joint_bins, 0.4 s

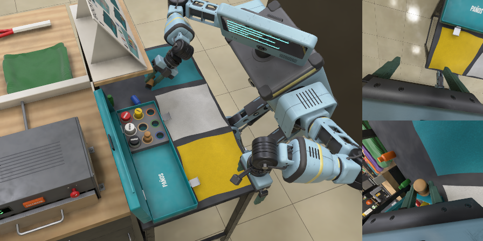R joints 117 54 -85 133 43 -83 3, 536 -203 62, 71 2 -71, -69 23 -69, 30. L joints 25 114 29 106 119 -101 27, 406 439 229, 0 0 -100, 0 -100 0, 110. Torso joints 305. Base. Camera 819 783 1278, -23 -51 -83, -94 35 5

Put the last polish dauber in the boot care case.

141 124 115 128 129 129 80 52 128 128 128 128 128 128 128 255 128 128 128 128
